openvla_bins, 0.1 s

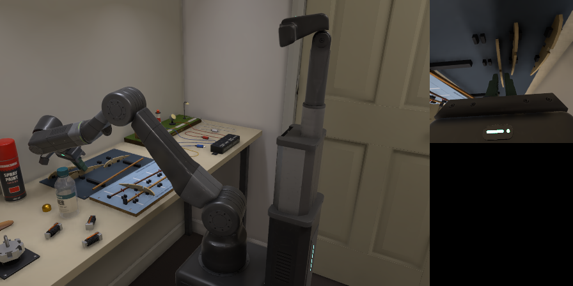R -523 95 1342, 24 65 72, -87 -19 46, 13. Base. Camera 617, 1 -93 -37

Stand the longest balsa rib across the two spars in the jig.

128 129 129 128 128 128 31 128 128 128
